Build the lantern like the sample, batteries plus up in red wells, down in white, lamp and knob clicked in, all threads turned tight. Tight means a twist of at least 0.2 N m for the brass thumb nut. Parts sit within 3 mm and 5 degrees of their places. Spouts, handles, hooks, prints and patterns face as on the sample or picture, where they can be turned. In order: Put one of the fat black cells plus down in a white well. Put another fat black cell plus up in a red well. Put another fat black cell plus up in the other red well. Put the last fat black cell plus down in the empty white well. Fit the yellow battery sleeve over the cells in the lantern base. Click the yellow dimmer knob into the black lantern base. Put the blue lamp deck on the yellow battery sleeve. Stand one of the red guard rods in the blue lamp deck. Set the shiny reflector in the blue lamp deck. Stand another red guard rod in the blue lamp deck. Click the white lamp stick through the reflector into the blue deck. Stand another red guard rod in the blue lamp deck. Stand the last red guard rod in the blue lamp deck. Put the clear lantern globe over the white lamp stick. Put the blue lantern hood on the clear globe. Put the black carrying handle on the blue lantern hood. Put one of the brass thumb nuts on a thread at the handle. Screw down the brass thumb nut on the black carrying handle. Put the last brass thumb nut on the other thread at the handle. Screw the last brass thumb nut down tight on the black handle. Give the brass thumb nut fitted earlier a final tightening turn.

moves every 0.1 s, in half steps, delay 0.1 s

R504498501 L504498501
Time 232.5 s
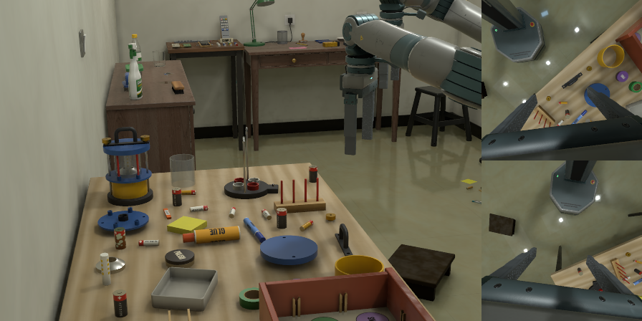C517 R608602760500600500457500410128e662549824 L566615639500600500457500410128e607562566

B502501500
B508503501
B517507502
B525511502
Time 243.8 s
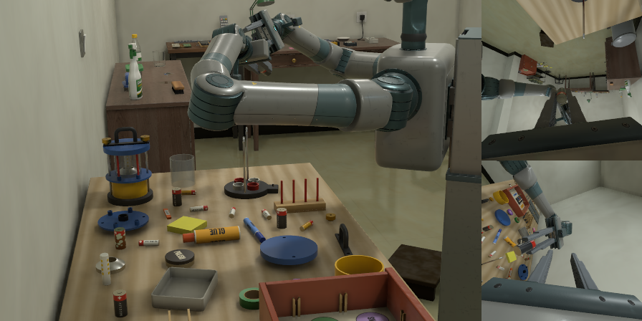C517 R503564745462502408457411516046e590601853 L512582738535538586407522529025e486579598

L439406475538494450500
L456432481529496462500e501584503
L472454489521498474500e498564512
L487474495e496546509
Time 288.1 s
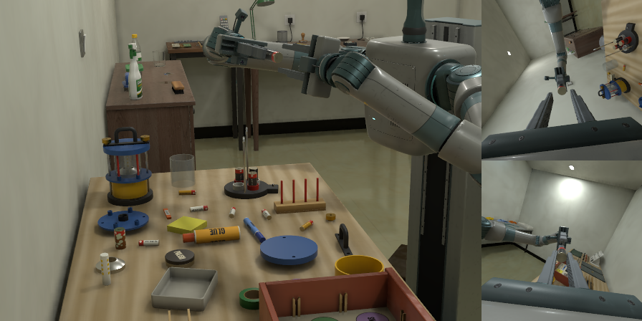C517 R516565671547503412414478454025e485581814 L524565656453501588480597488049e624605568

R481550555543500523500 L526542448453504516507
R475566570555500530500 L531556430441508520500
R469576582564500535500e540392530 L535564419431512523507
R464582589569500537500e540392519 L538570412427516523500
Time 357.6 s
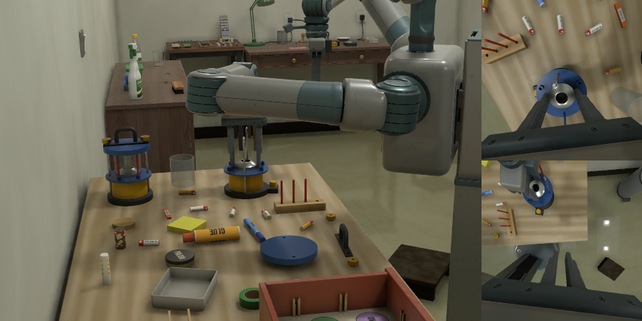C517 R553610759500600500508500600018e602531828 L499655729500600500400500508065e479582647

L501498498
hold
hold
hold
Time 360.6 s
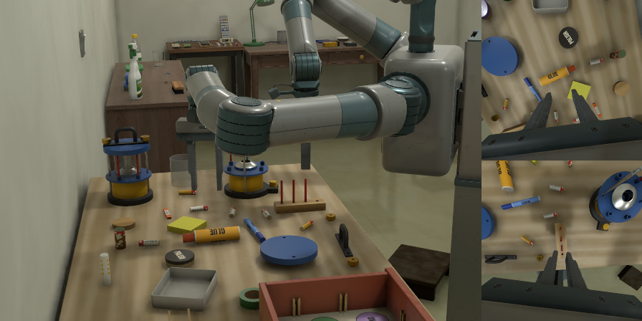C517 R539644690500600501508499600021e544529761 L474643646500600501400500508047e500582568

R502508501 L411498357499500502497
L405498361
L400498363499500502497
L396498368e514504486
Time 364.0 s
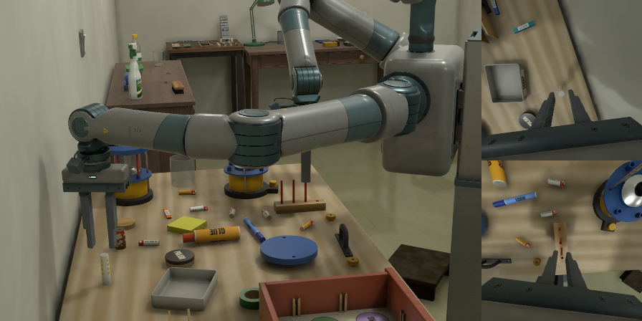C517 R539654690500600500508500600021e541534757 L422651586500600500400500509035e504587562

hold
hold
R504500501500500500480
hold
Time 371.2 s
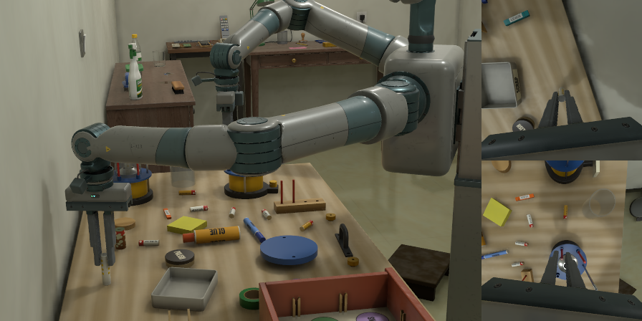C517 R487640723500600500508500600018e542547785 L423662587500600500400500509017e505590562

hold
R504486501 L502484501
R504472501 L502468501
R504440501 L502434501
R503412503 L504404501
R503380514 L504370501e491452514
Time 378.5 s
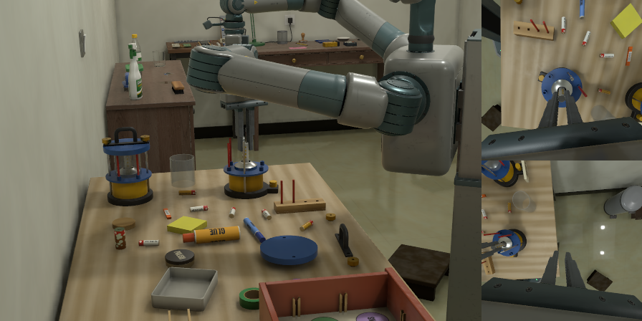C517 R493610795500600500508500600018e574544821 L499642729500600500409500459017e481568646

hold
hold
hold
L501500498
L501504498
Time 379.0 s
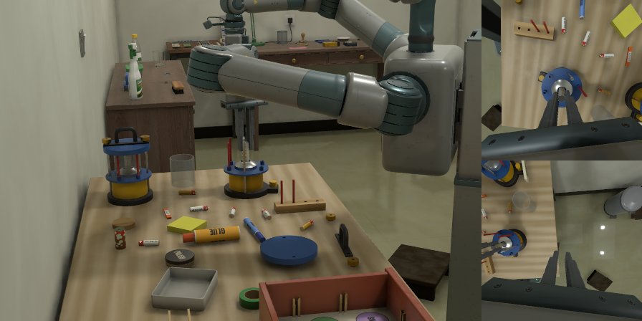C517 R493609795500600500508500600018e574543821 L499641729500600500409500459017e481568646

L503508499
L503512499
L503516499
L501520498
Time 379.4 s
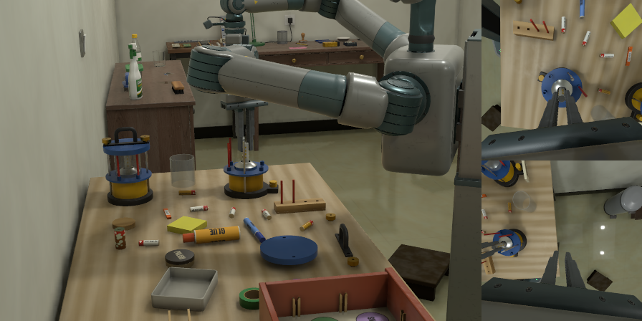C517 R493609795500600500508500600018e574543821 L499642729500600500409500459016e481568646

L501524498
L501528498
L501532496
L501536496
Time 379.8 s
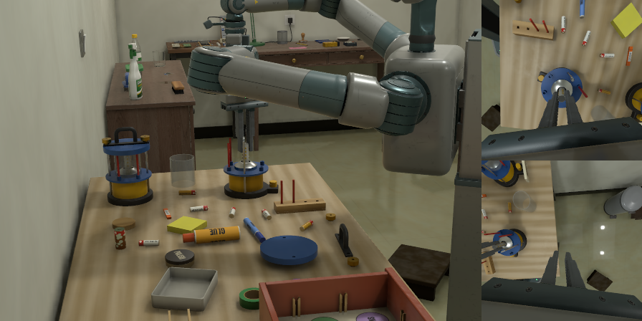C517 R493609795500600500508500600018e574543821 L499643729500600500409500459016e481568647

L501534498
L501500498
hold
hold
hold
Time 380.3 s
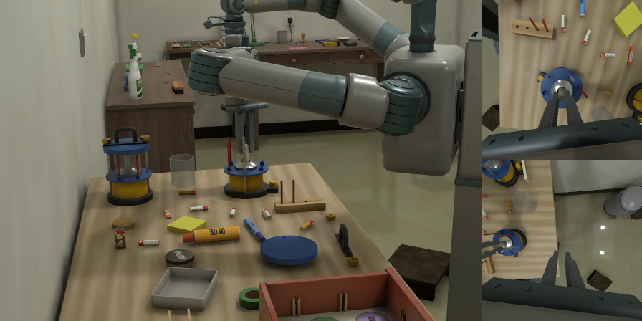C517 R493610795500600500508500600018e574544821 L499644729500600500409500459016e481569646

R503496497
hold
L503500497500500500512
hold
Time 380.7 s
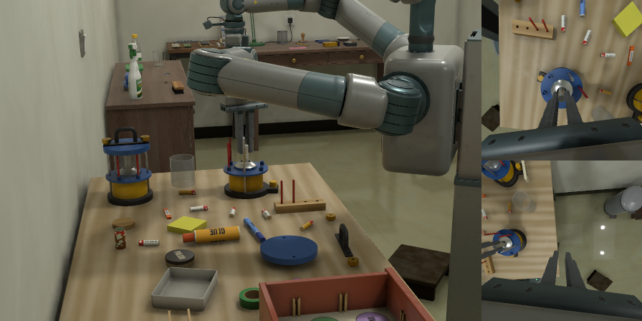C517 R493610795500600500508500600018e574543821 L499644729500600500409500459016e481569646

hold
hold
L503494499
L503486499
L503470499
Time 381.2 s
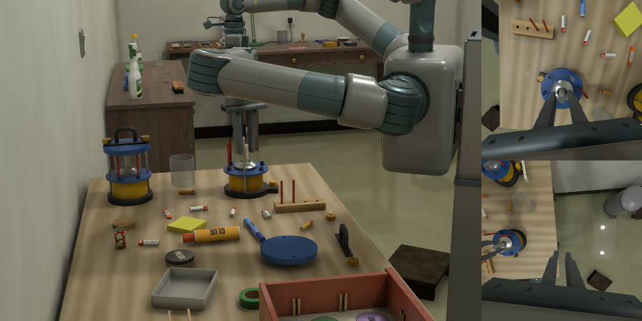C517 R493610795500600500508500600018e574543821 L499644729500600500409500459028e481569646

L501444498
L501418498
L501392498
L503376499e519432501
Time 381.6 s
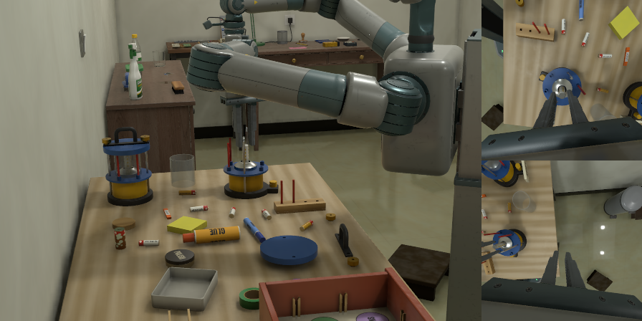C517 R493610795500600500508500600018e574543821 L499637729500600500409500459028e482566646

L503374497e522430500
L503390497
L503422497
hold
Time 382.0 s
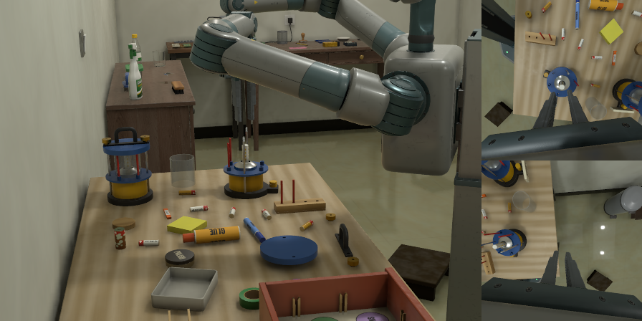C517 R493610795500600500508500600018e574543821 L499617729500600500409500459028e485555645

L501490498
L501506498
hold
L503506499
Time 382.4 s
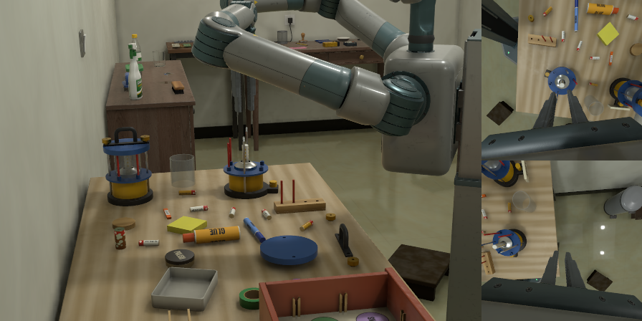C517 R493610795500600500508500600018e574543821 L499613729500600500409500459028e486552646

hold
hold
hold
hold
B499497505
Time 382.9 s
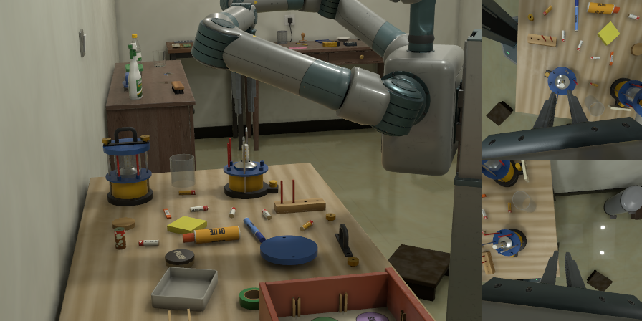C517 R493610795500600500508500600018e574543821 L499614729500600500409500459028e486553646

B498490515
B496481528
B495473541
B493465552
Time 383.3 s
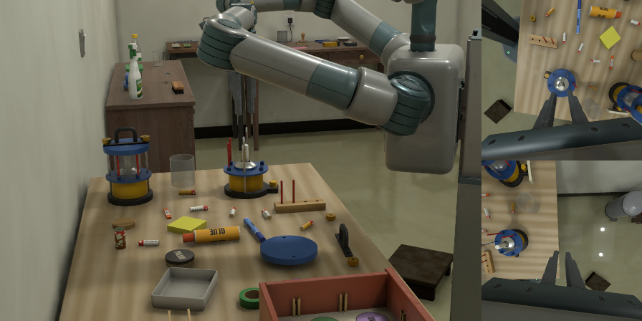C517 R489610792500600500502500600018e571543823 L500614726500600500411500454028e490553643

B492459561
B492454569
B492450574
B492448578
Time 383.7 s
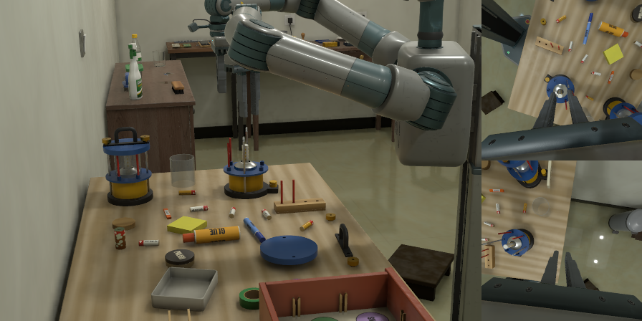C517 R481609781500600500484500599018e556543826 L503614718500600500421500438028e507553635

B492448579
B492449577
B492451573
B492455568
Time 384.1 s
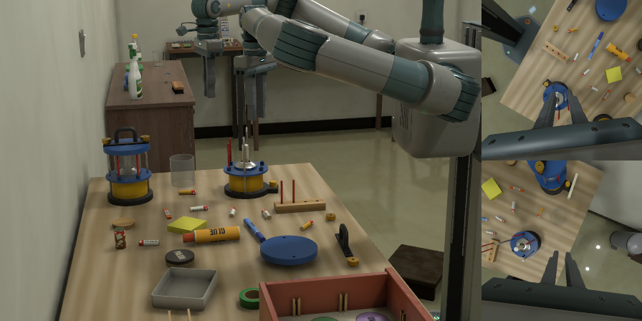C517 R472610765500600500462500592018e535544825 L508614709500600500438500422028e531553629

B493460561
B494467551
B495474539
B496482527
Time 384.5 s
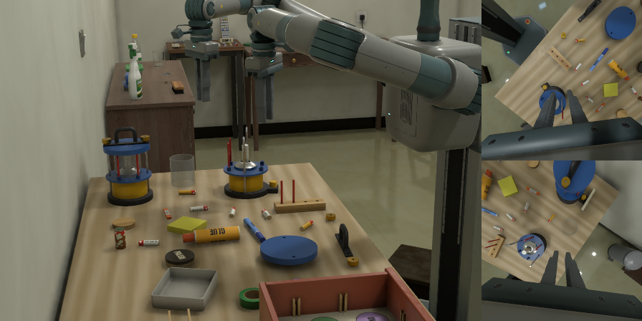C517 R469610752500600500447500585018e519543822 L514614703500600500452500412028e551553628

L503498497 B498491514
hold
hold
hold
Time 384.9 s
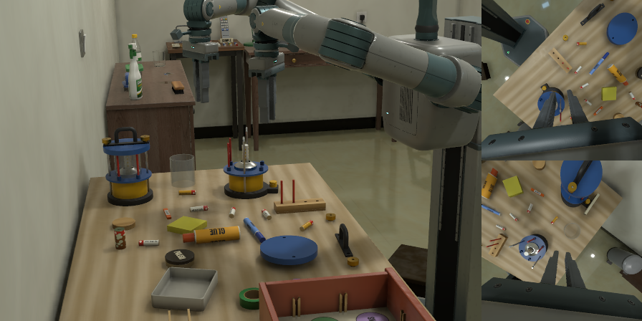C517 R468610749500600500444500583018e515543821 L515614702500600500455500411028e557553628

hold
hold
R512498492 L504502491500504500503
R525498480500502500500 L506508474500508500514
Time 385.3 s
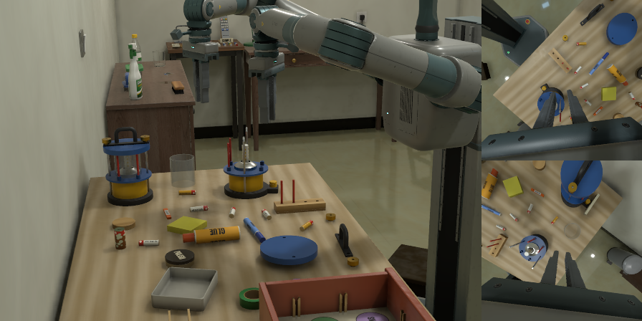C517 R468610749500600500444500583018e515543821 L515614702500600500455500411028e557553628

R547498456500504500500 L507520443500518500500
R570498435500506500500 L511530414500528500515
R596498412500508500500 L515542384500538500500
R613498395500508500503 L516548363500546500516e563556398
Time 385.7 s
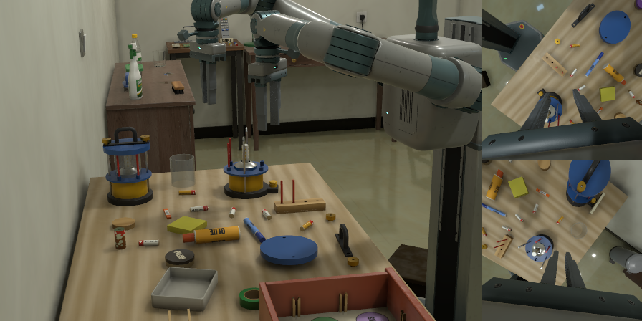C517 R475610742500600500446500584018e515542819 L515617693500600500446500416057e559556623

R625498385500508500500e507464421 L517554350500550500500e572560397
R629498382500510500500e511462410 L517556344500552500515e579560400
R631498381500510500500e514462402 L518558342500552500500e583562405
R630498383501510498500e515466394 L518558342499554502516e587560413
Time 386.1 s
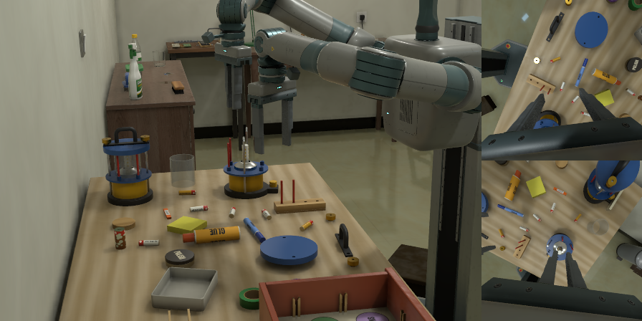C517 R494610724499600500450499587021e517536808 L517626669500600501425501434088e570565606

R630498383499510497500e519468389 L517558344499554502500e588556422
R628500384498510499500 L517558344497554501514e583552433
R626514388498510499500 L518562346498552499500e586552439
R617532397498510499500 L516566352498550499509e577548450
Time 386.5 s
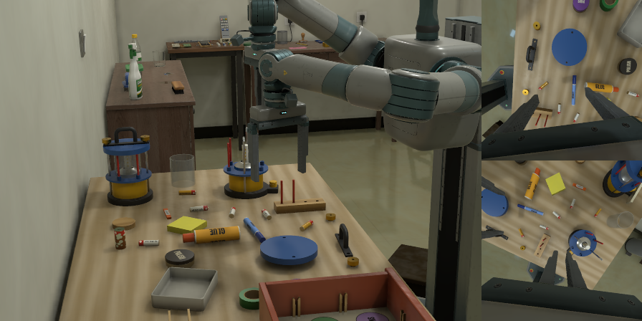C517 R515610704499600500455499589021e520530791 L519636643500600501409500459118e584574592

R597564415 L514578373498544499500
R571596437498506499500 L511590397497536501500
R543626465 L509592433497524501500
R521640484 L504588463499514502500
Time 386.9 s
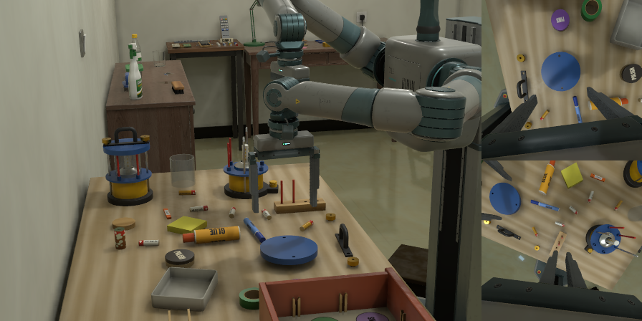C517 R530621690499600500459499591021e523530773 L522649623501600501402501482127e596582585

R510632497 L501566485
R504612501 L501544496
R503578503
R503548503 L504508501
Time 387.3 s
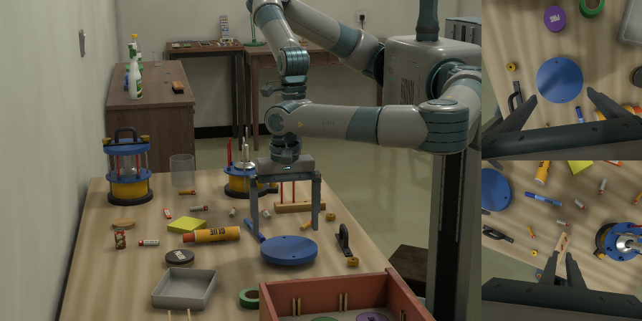C517 R531641689500600500459500591021e519539766 L521660620500600501401500487127e598588583

R501524503500500500500
hold
hold
hold
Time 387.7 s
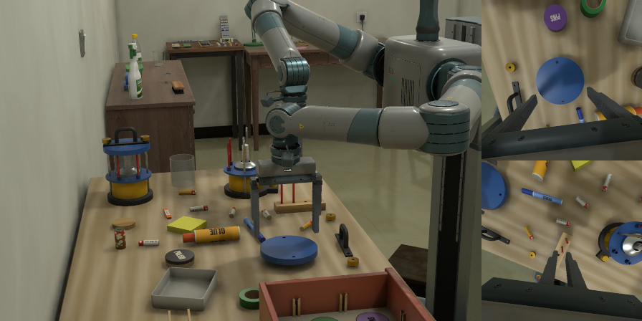C517 R531646689500600500459500591021e518543765 L522661619500600501401500486127e599589583

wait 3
R500498504 L500496504
hold
hold
L500496504
hold
hold
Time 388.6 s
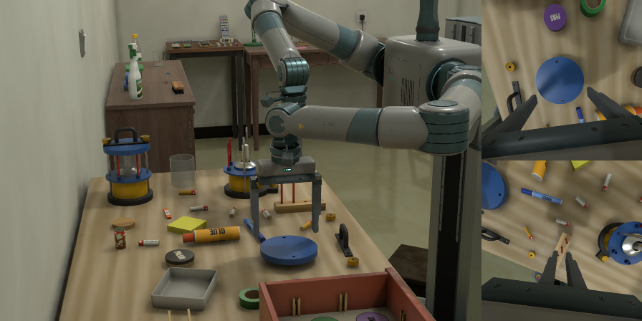C517 R531646689500600500459500591021e518543765 L522661620500600501401500486127e598589583

hold
R500510504
R502524505
R502540505e492520486
R503548503
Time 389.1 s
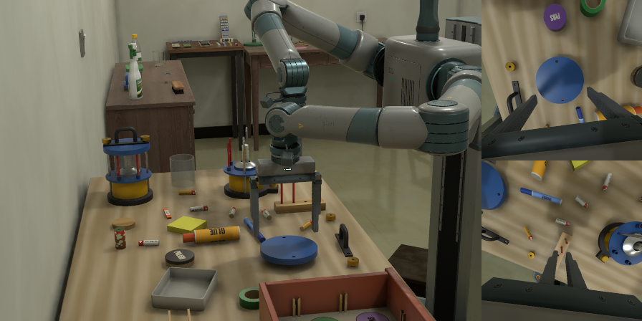C517 R531648689500600500459500591021e517543765 L522660620500600501401500486127e598589583

R503548503
R503540503
R501526503
L501498503
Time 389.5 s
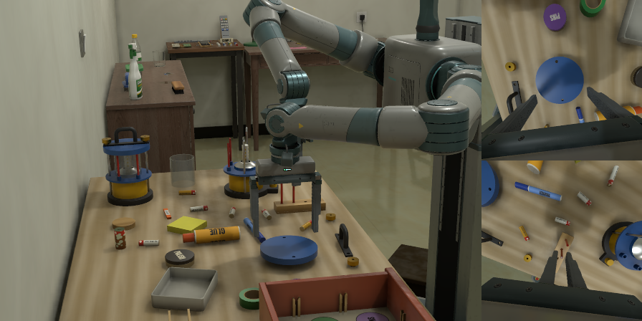C517 R531655689500600500459500591021e516547762 L522661620500600501401500486127e598589583

hold
R501498503500500500480
hold
hold
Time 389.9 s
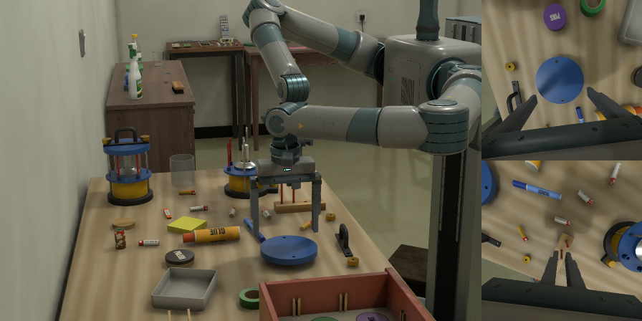C517 R531657689500600500459500591006e516548762 L522661620500600501401500486127e598589583

hold
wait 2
R501488503
R501474503
R501446503
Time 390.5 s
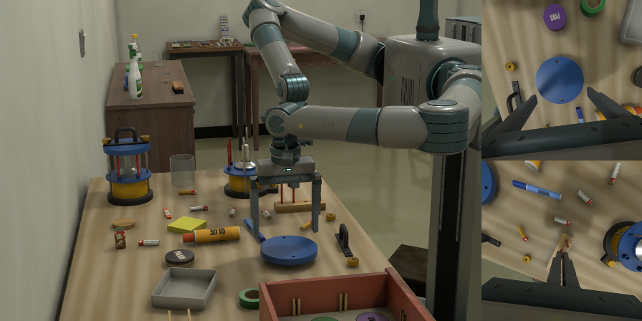C517 R531657689500600500459500591005e516548762 L522661620500600501401500486127e598589583

R500420506
R492394516
R482382531
R465390557500498500500
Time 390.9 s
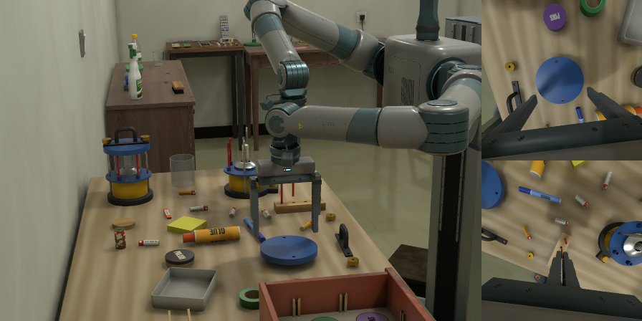C517 R531646690500600500459500591005e517542766 L522661620500600501401500486127e598589583

R449408583
R434436605e490480620
R425460619500498500500e487494628
R427486618e485508618
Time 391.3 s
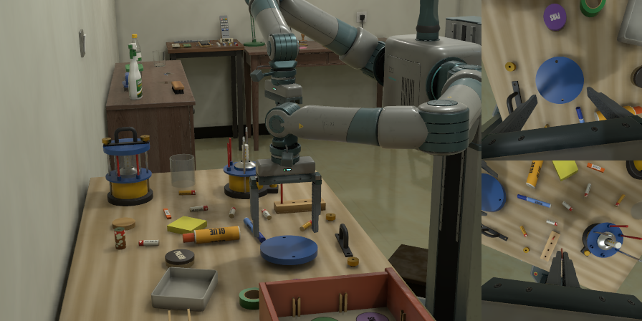C517 R523630701500600500459500591005e518535782 L522661620500600501401500486127e598589583

R435504604500496500500e485518601
R451522578
R467534554
R485532528
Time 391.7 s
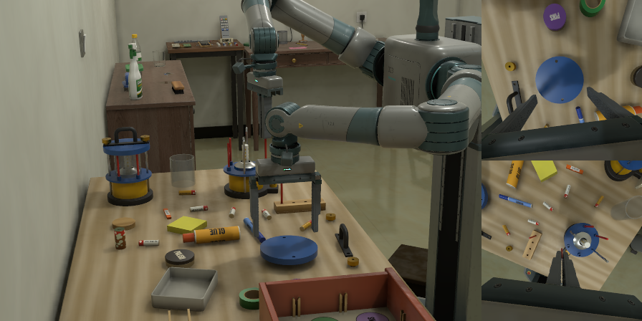C517 R512630718500600499457501590005e516537800 L521661620500600501401500486127e598589583

R494526515
R500516506
hold
hold
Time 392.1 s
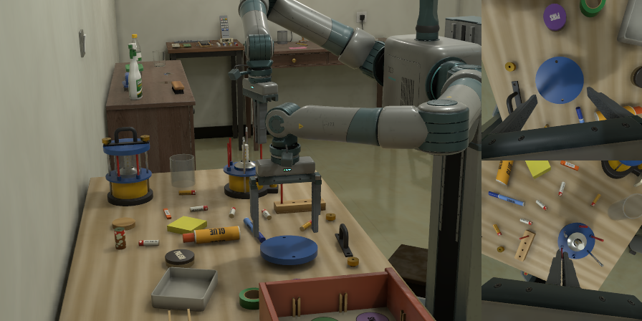C517 R510635721500600500457500590005e514539802 L522661620500600501401500486127e598589583

hold
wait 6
R501500503
R503504503
R503508503
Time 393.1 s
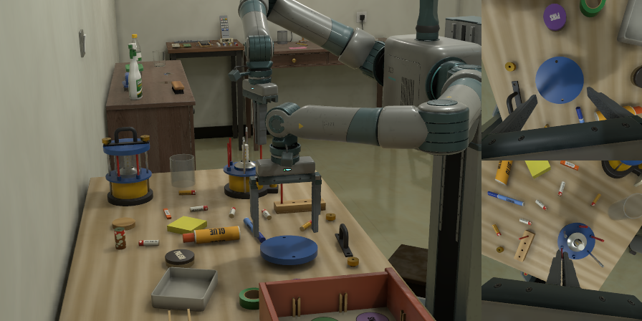C517 R510635721500600500457500590005e514540802 L522661620500600501401500486127e598589583

R503510503
R501512503
R501512503
R501512503
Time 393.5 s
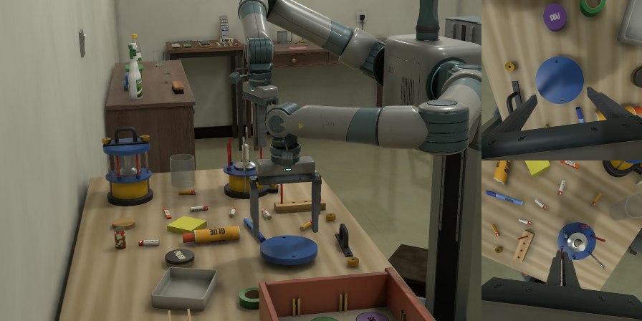C517 R510637721500600500457500590005e514540802 L522661620500600501401500486127e598589583

R501512503
R501512503
R501512503
R501512503
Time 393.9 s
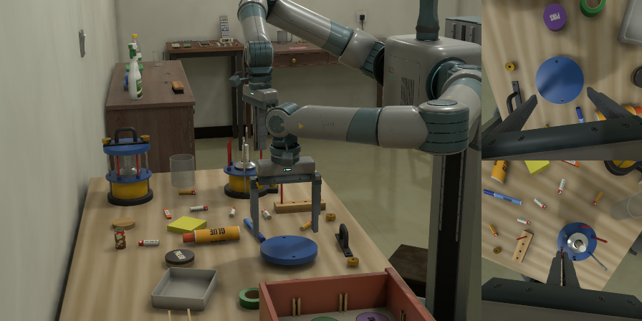C517 R510639722500600500457500590005e513541801 L522661620500600501401500486127e598589583

R501512503
R501510503
R501498503
hold
